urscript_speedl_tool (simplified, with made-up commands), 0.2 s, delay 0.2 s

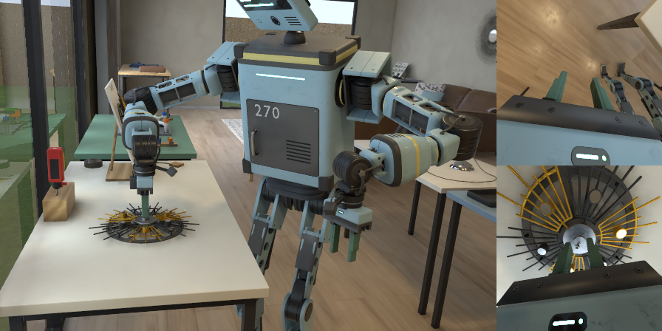R -294 544 1362, 1 100 -2, 22 -2 -98, 28. L 252 486 1017, 1 100 0, -60 1 80, 45. Base. Camera 598, 1 27 96, 100 -5 0

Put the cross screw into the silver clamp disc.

right: speedl(in_tool([0.000, -0.002, -0.003, 0.01, -0.01, -0.41]), a=5)
right: rq_move(255)
left: speedl(in_tool([0.000, 0.000, 0.000, 0.00, 0.00, 0.00]), a=5)
left: rq_move(150)
set_base([0.000, 0.000, 0.00])
